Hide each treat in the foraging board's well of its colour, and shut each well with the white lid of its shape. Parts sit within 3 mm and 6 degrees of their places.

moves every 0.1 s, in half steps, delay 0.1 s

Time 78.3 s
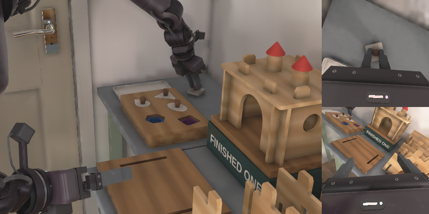C525 R478611417562530573577457452110e378559325 L531649607532591527564500424016e448543575

L490436456500508500500e430546532
L487442429500510500500e430572526
L484456407500514500500e449576514
L482472397500516500500e468554504
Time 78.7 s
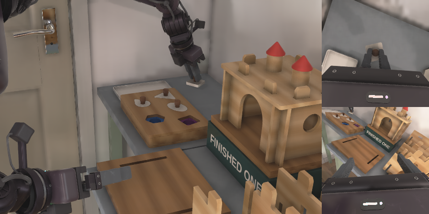C525 R478610417562530573577457452110e378559325 L530638596534591525560500420016e436553581

L481484394502516500500e485526501
L483492393500516500500
L481498392500516502500
L481498394500516500500
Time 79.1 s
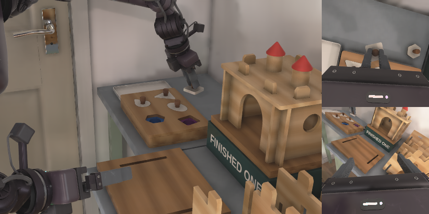C525 R478611417562530573577457452110e378559325 L527636573537591521549500413016e431561581

L483498395500516500500
L483502401498514500500e548412487
L485506412498514500500e553416478
L487512427498514501500
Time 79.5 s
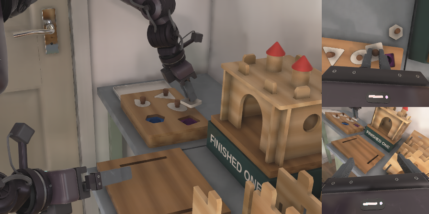C525 R478611417562530573577457452110e378559325 L523636551539591517539501408016e438548580

L489514444500512502500
L492516465500508500500
L496516484
L499512496
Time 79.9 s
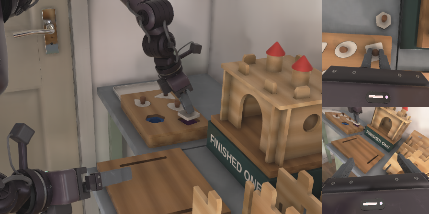C525 R478611417562530573577457452110e378559325 L522640540539591514532501405016e447538575

L498506500
L498502501
hold
hold
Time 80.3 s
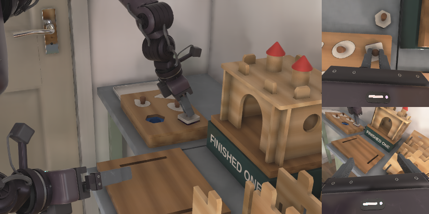C525 R478611417562530573577457452110e378559325 L522641540540591514532501405016e449538574

hold
hold
hold
L498498501
L499498504
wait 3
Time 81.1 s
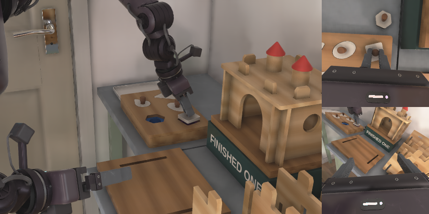C525 R478611417562530573577457452110e378559325 L522641540540591514532501405016e448538574

L497502497500502500500
L497504497
L498506500
L500506500
L498510500
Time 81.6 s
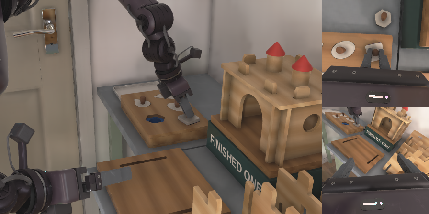C525 R478611417562530573577457452110e378559325 L522643540540591514531501405016e449538574

L498512500
L498506500
hold
L496500501
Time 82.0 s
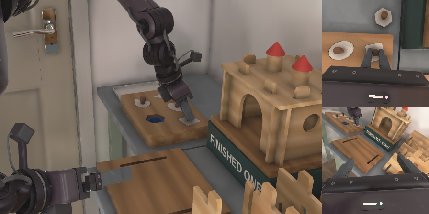C525 R478611417562530573577457452110e378559325 L522645540540591514531501405017e451538573

hold
L498500501500500500513
hold
hold
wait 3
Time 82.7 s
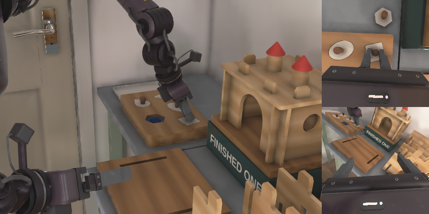C525 R478611417562530573577457452110e378559325 L522645540540591514531501405026e450538573

hold
hold
L496484499
L498468500500502500506
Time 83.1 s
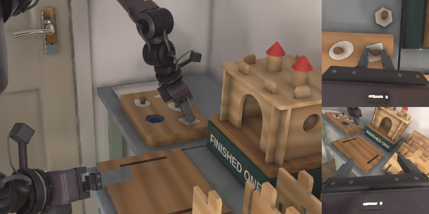C525 R478611417562530573577457452110e378559325 L522644540540591514531501405029e450538574

L502448500500508500500
L510434502500514500500
L533440508500524500500
L558458514500532502500
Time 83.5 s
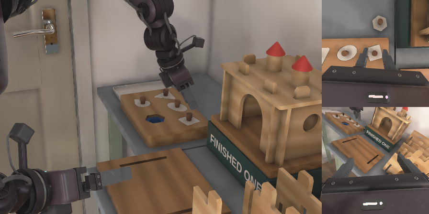C525 R478610417562530573577457452110e378559325 L526632541541591509520500402035e444539577

L574484516500536502500
L577506515500536502500
L565528512500536500500
L550544508500536500500
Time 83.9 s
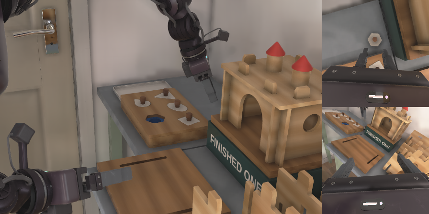C525 R478611417562530573577457452110e378559325 L540632544540592499497500400035e450533572

L529550507500536500500
L514546503500534500500
L502534500500526500500
L498520500500518500500
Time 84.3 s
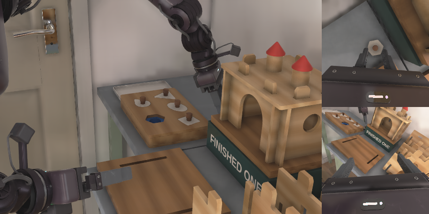C525 R478611417562530573577457452110e378559325 L546642545538592489471500404035e459534567

L498508500
L496502499500502500500
L498498500
hold
L498500500
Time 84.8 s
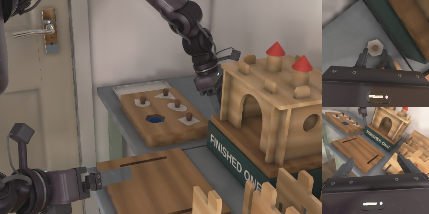C525 R478611417562530573577457452110e378559325 L546644545537592487465500406035e461535566

L503506497
L509516496
L509526496
L507530496500500500495
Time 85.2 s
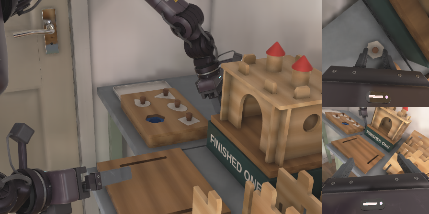C525 R478611417562530573577457452110e378559325 L548648544537592487465500406035e464536564

L502524499
L498514500e514500487
L496506501500498498495
L498500500500500498495
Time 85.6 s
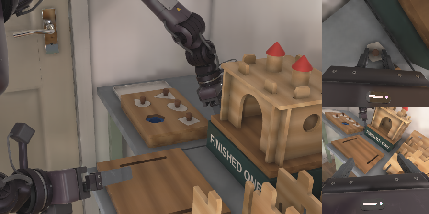C525 R478610417562530573577457452110e378559325 L549652544537592487466500406028e466537561

L498498500500500500495
L498498500500500500495
L498498500500500500495
L498498500500500500495
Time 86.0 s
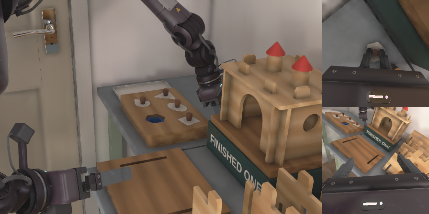C525 R478611417562530573577457452110e378559325 L549652544537592487466500406018e466537561

L498496500500500500495
hold
hold
L498484500500498500495
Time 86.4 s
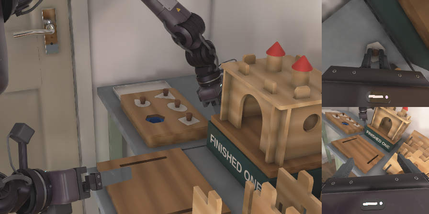C525 R478611417562530573577457452110e378559325 L549652544537592487466500406017e466537561

L494466501500496500500
L482446500500488500500
L464434497500478500500
L436438499500466500500
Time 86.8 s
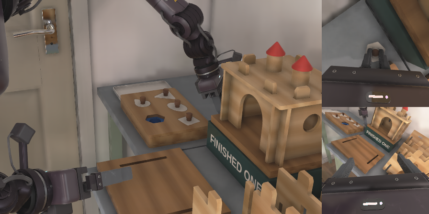C525 R478611417562530573577457452110e378559325 L545642544538592490475500403016e459532566

L416452498500462500500
L417470496500466500500
L426484498500470500500e439538539
L431492497500472502500e450536529
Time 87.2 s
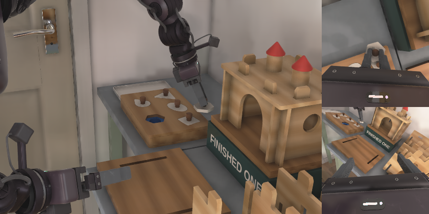C525 R477610417562530573577457452110e378559325 L530635543540592499498500400016e446534574

L423496495500470502500e464494512
L413496495502466500500e478460499
L410498496502462500500
L412506497500460502500
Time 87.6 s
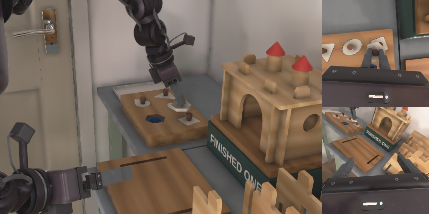C525 R478610417562530573577457452110e378559325 L514634542539592509522500402016e437533578

L426516498498462500500
L444522501500466500500
L465524500500474502500
L484522500500486500500
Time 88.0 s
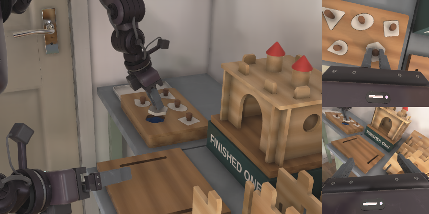C525 R478611417562530573577457452110e378559325 L500638542535592518547500412016e436531578

L494518501500494500500
L496510501
L498504501
L498500500
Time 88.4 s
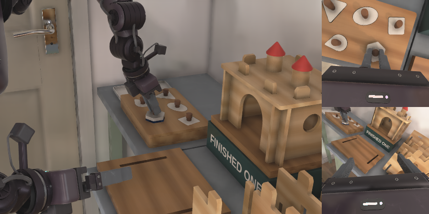C525 R478610417562530573577457452110e378559325 L498641542534592520551500414016e437536579

hold
hold
hold
L498500500
L498504500
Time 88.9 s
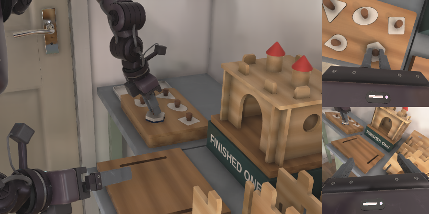C525 R478611417562530573577457452110e378559325 L498642542534592520551500414016e437537579

L498506500
L498508500
L498510501
L498512501
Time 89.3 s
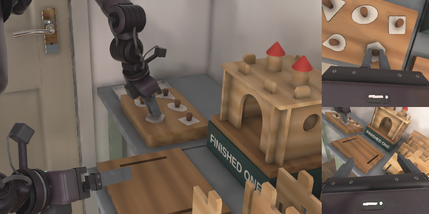C525 R478611417562530573577457452110e378559325 L498644542534592520551500414016e437539579

L498508501
L498502500
hold
hold
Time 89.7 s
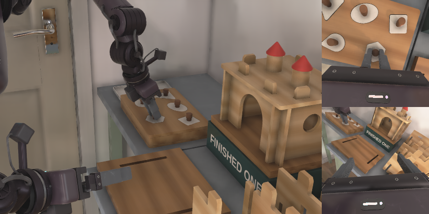C525 R478610417562530573577457452110e378559325 L498645542534592520551500414016e437540580

L498500500500500500513
hold
hold
L498498501
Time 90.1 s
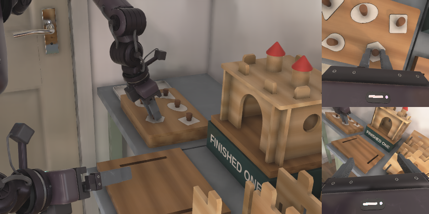C525 R478611417562530573577457452110e378559325 L498645542534592520551500414029e437541580

hold
hold
hold
L498484500
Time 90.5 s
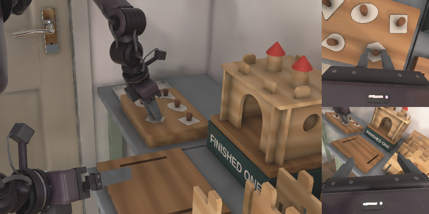C525 R478610417562530573577457452110e378559325 L498645542534592520551500414029e437540580

L498464500500500500540
L496440501500502498540
L492420500501502496540
L483412502503502497540
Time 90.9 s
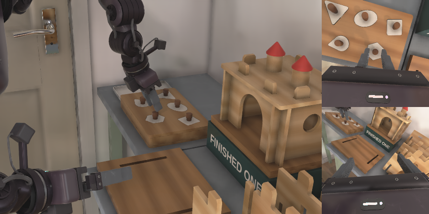C525 R478611417562530573577457452110e378559325 L498633542535591520550499414042e435527577

L474420504503502497540
L465442508503502495540
L460466513503500495539
L466486521501496496500e443516515
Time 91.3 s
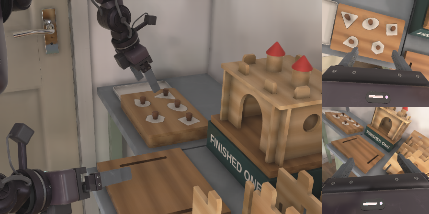C525 R478611417562530573577457452110e378559325 L491620543539590522549500413100e424512572

L479498518501496496500e445580546
L489508501500502498500e467612552
L497508489502508500500e494592533
L500502490e505544514
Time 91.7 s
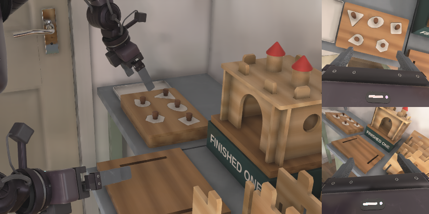C525 R478610417562530573577457452110e378559325 L488621545540589522549499413110e416526579

Le503512503
hold
hold
hold
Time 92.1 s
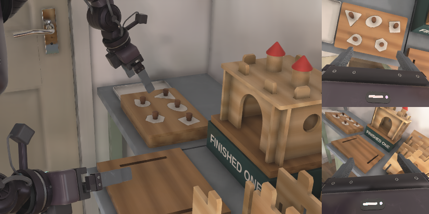C525 R478611417562530573577457452110e378559325 L488621544540589522548500412110e416532581

hold
hold
hold
hold
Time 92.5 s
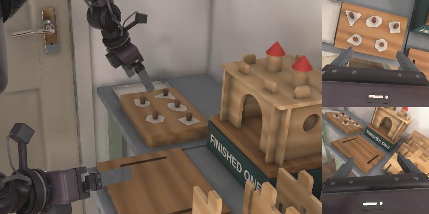C525 R478611417562530573577457452110e378559325 L488621544540589522548500412110e416531581

hold
hold
hold
hold
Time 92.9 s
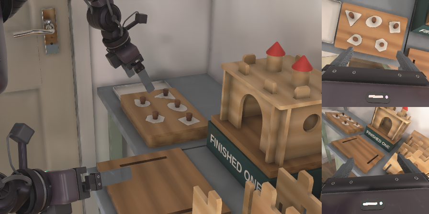C525 R478610417562530573577457452110e378559325 L488621544540589522548500412110e416531581

done
